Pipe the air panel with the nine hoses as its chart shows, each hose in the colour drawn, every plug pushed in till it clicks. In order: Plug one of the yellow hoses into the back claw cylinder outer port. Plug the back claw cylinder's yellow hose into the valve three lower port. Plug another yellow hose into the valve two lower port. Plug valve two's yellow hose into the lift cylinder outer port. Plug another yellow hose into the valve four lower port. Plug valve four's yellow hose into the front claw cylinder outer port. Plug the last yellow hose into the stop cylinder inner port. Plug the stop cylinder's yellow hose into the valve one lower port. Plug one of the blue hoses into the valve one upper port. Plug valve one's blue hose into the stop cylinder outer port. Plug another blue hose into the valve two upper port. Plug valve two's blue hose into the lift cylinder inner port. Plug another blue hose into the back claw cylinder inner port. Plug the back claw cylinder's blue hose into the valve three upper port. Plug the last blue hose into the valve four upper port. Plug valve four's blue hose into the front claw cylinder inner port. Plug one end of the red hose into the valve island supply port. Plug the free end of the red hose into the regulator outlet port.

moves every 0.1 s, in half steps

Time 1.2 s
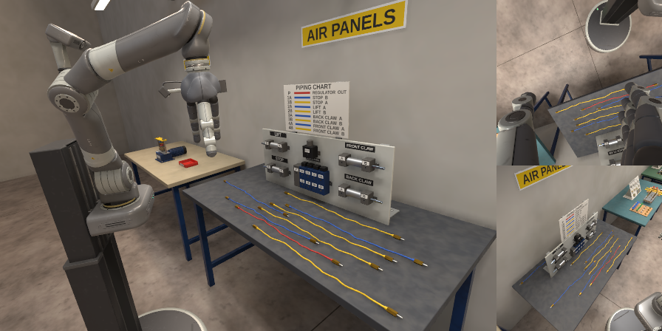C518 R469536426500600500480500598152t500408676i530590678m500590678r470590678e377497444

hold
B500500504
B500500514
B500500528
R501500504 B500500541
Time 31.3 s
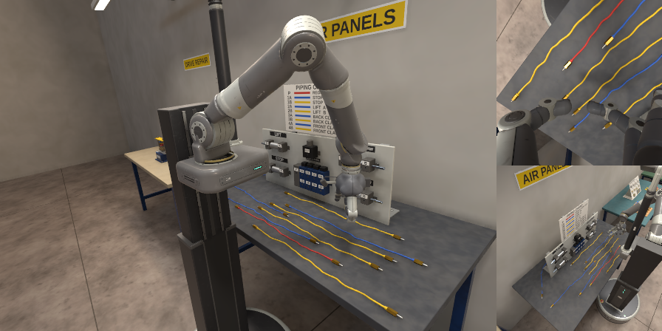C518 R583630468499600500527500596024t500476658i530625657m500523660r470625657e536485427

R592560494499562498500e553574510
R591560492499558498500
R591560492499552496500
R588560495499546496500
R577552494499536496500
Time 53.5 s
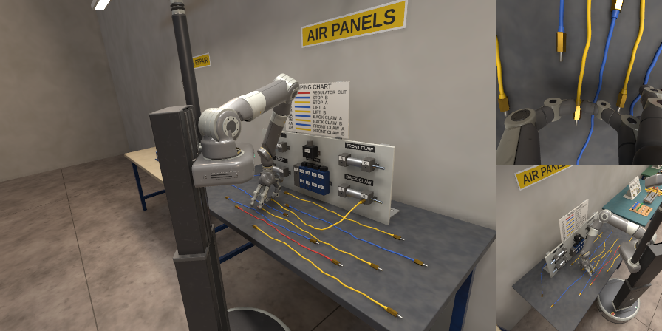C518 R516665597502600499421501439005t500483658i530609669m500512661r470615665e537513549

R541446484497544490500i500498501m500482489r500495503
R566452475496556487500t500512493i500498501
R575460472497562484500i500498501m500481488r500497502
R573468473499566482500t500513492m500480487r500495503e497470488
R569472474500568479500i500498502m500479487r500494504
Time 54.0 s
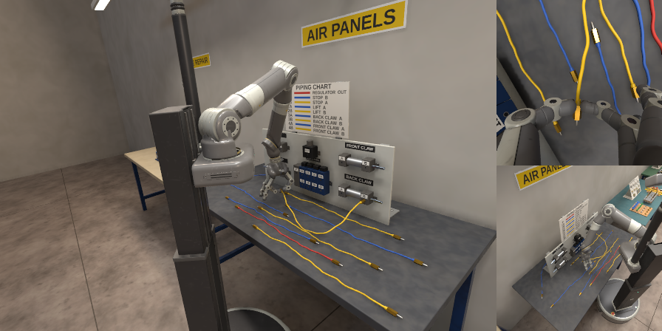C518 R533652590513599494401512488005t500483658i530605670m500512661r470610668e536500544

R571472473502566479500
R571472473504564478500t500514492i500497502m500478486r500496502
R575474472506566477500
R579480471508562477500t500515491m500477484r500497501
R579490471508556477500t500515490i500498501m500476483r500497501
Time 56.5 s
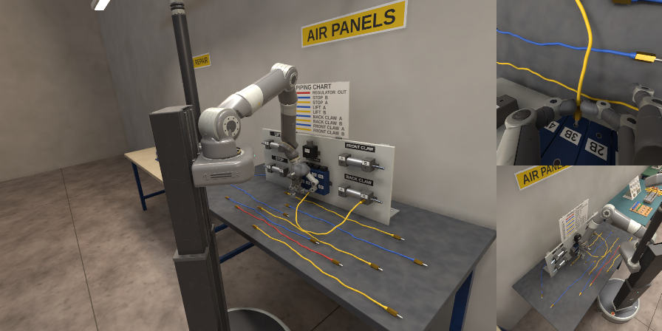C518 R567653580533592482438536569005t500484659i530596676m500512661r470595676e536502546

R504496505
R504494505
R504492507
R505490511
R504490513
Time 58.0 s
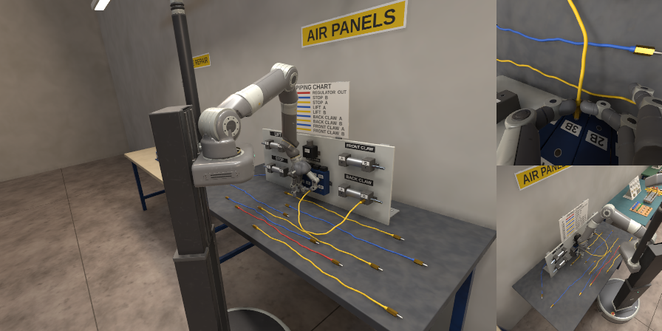C518 R568651582533593481438536570006t500482659i530595676m500512661r470595676e536502545

R493504492502502499500t500497500i500501500m500503500
R487508483504504499500t500495500m500504500
R486508481506504498500t500496499i500512493m500505499r500513493
R485506484504504499500t500499499i500517490r500517491
R489504491502502499500t500501499i500519488m500502499r500517490
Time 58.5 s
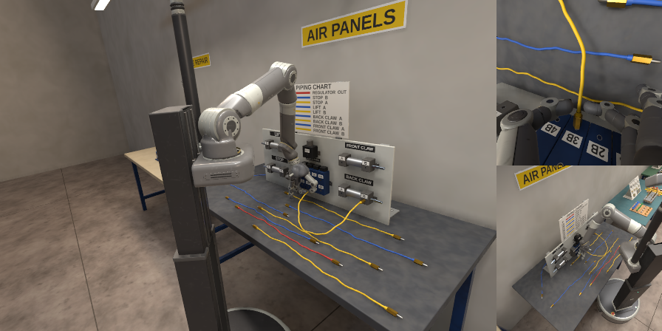C518 R565653578533593483441534573016t500478659i530609669m500518660r470608670e536501546

Ri500514490r500515490
Ri500511492r500511492
Rt500501500i500508494r500510492
Ri500506496r500506495
hold
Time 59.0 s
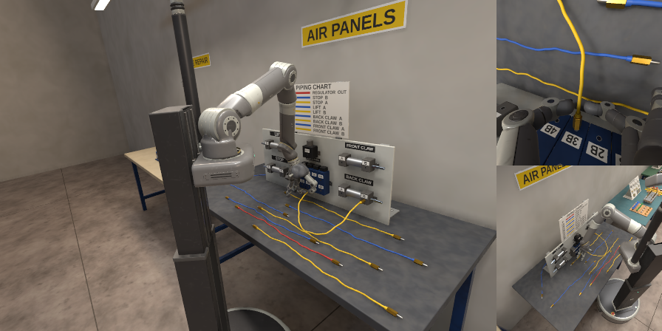C518 R565653578533593484441534573014t500480658i530624658m500518660r470623659e535501546

Rt500504500m500496500r500502498
Rt500505500m500495500
Rt500505500m500495500
Rt500504500m500495500
Rt500504500m500495500
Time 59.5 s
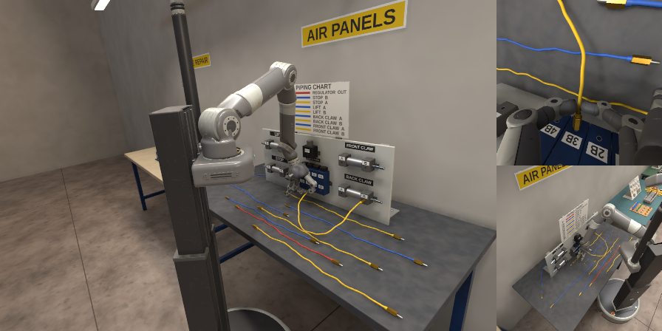C518 R565653578533593484441534573004t500485658i530624657m500512660r470622659e535501546

Rt500504500m500495500
Rt500505499m500494499
Rt500501499m500498499
Rt500507495i500497502m500488493r500501499
Rt500514490i500494505m500478485r500497502
Rt500518488i500493506m500472480r500493505
R500500500i500492506r500492506
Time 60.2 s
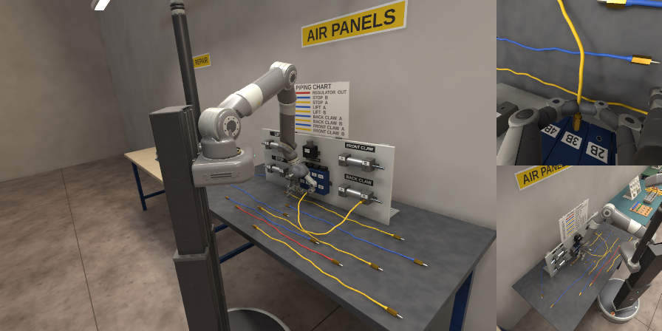C518 R565653578533593484441534573000t500488657i530619661m500507659r470615665e535501546

R500500500i500492506r500495504
R505498503i500492506m500476483r500498501
R508498506i500492505
R509498508i500492505
R512498511i500492505r500502498
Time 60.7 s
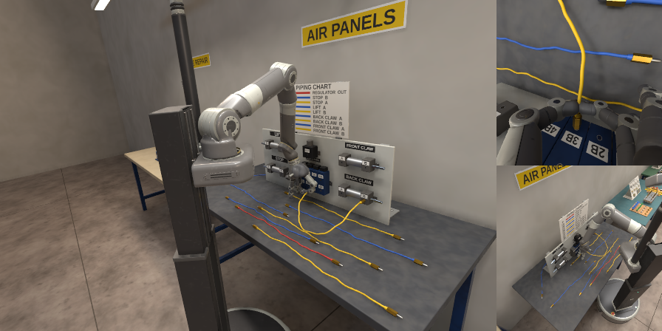C518 R566653579533593483441534573000t500489657i530607670m500507659r470604673e536501546

R512498513i500492505
R514496513
R515496515i500497502
R517496516t500516490i500499500
R520496517
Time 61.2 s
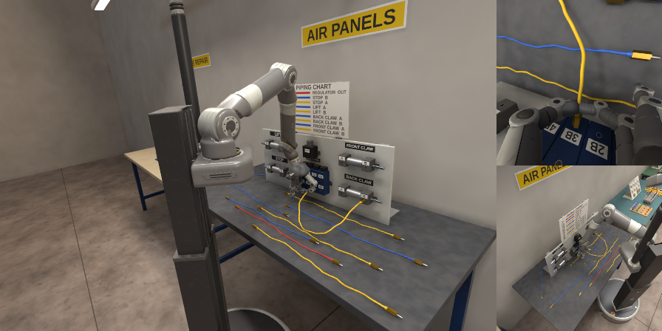C518 R566653580533593483441534573000t500489657i530599675m500507659r470602674e536502546

R519498515
R514498513i500498501
Ri500497501
hold
Ri500497501
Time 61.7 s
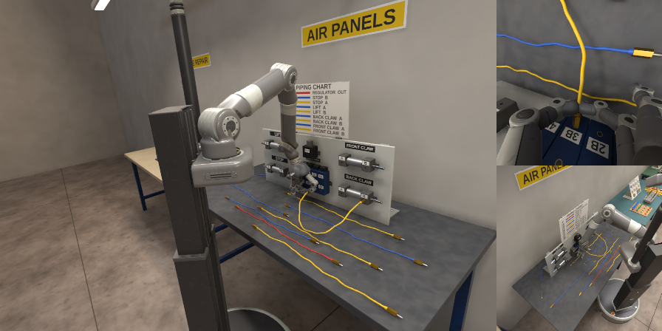C518 R567653580533593483441534573000t500489657i530596676m500507659r470602674e536502546

Rr500506497
R509498510t500509493i500507497m500484489r500509494
R506498505t500496499i500517491m500501497r500514490
R502498501t500487502i500521487m500514501r500518486
R500498500t500486501i500516489m500516502
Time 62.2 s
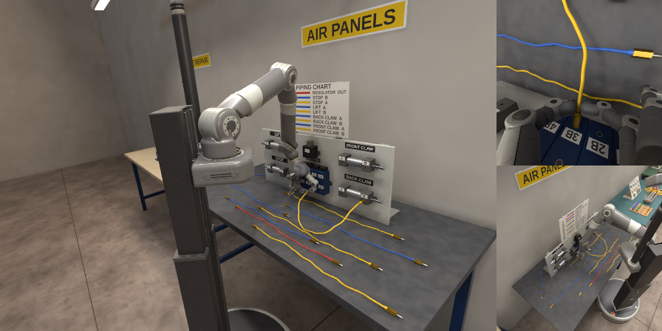C518 R567653580534593484441534573009t500482658i530613666m500515659r470619662e536501546

R494486502t500488501i500514489m500514502r500509492
R486474502498498501500t500495500i500510492m500506501
R476462505497490503500t500499500m500501500
R466462506496480507500
R445472503494468514500
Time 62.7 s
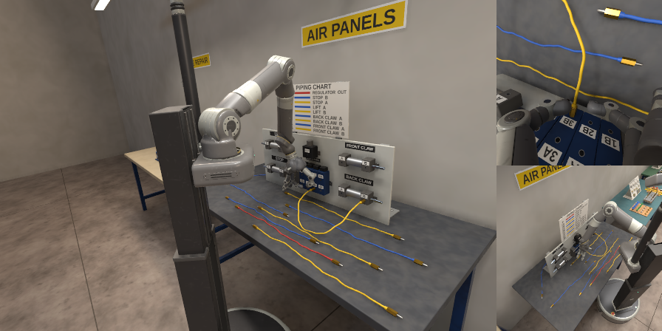C518 R560645581532594485431533565025t500475658i530625657m500523660r470624657e533495544

R423488501491456519500m500499500
R413502500490444522500
R410510499490436524500
R412514498492434523500
R416516497494434523500e512508492
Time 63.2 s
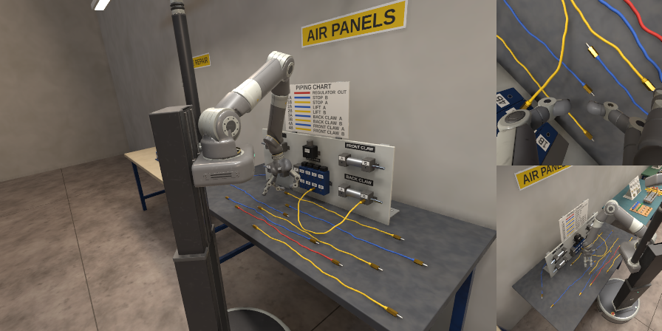C518 R536646582518598492403519512024t500475658i530625657m500523660r470625657e533491542

R413518496496432522500e515512494
R411518495500432521500
R402518493502434520500
R396520493504436520500
R403520495504448515500
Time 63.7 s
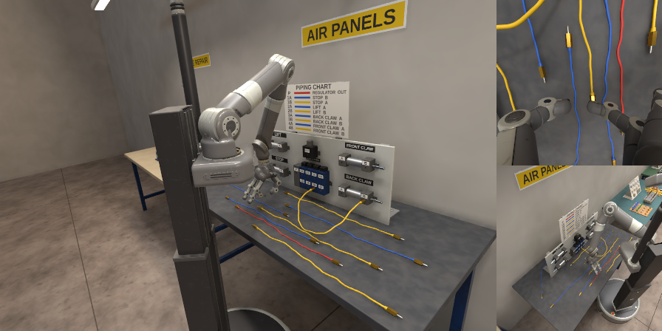C518 R509652580503600499413502450024t500475658i530625657m500523660r470625657e533494544

R420516496503464510500
R453510497502480506500
hold
R499500498
hold
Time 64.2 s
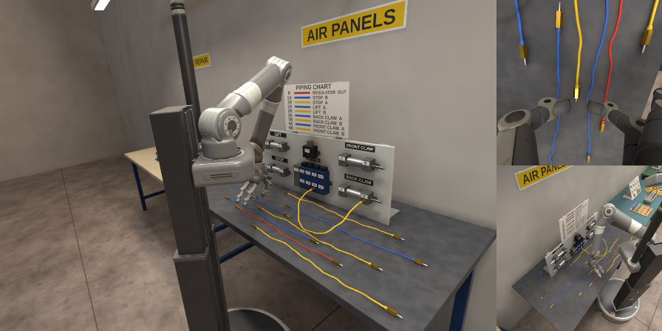C518 R500654580500600500420500440024t500475658i530625657m500523660r470625657e530496548

hold
R502532499
R506562500
R505566503
R502554501e505550517
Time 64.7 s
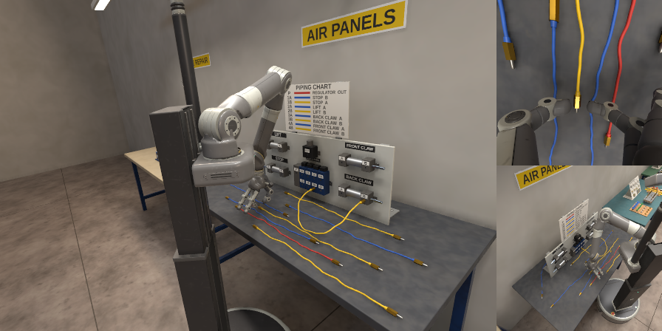C518 R501666580499600500420499440024t500475658i530625657m500523660r470625657e531505552

R501542498e507540510
R501532498
R500518500
hold
hold
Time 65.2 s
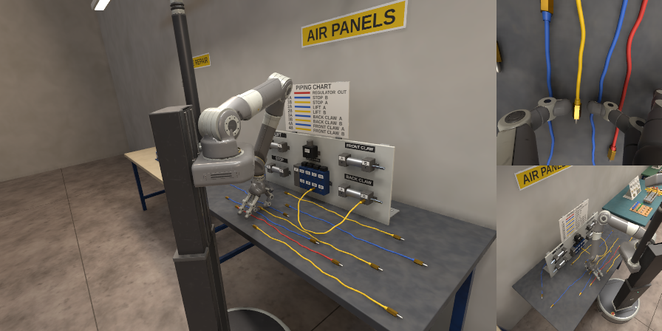C518 R501671580499600500420500440024t500475658i530625657m500523660r470625657e532512554

hold
hold
hold
R500500500t500505500m500495500
hold
Rm500495500
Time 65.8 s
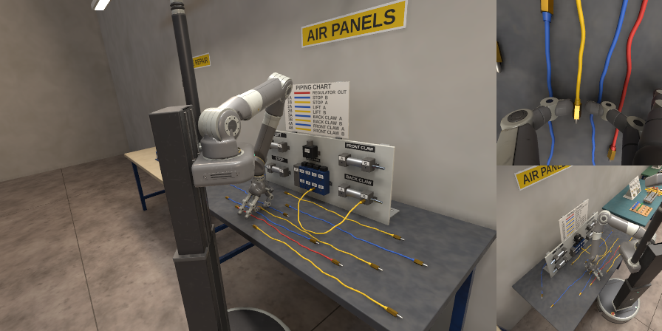C518 R501671580500600500420500440017t500479658i530625657m500519660r470625657e532512554

Rt500504500m500495500
Rm500495500
Rt500503500m500495500
Rt500504500m500495500
Rt500504500m500495500
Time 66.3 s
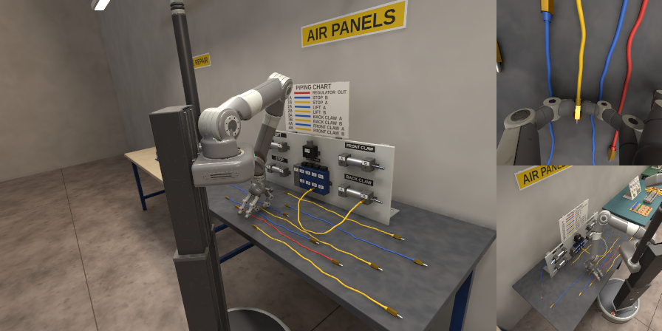C518 R501671580500600500420500440007t500482659i530625657m500512661r470625657e532512554

Rt500500499m500499499
Rt500502497i500497502m500494496r500497503
Rt500505497i500495504m500492496r500496504
Ri500493506m500492496r500495505
Rm500491496r500493506
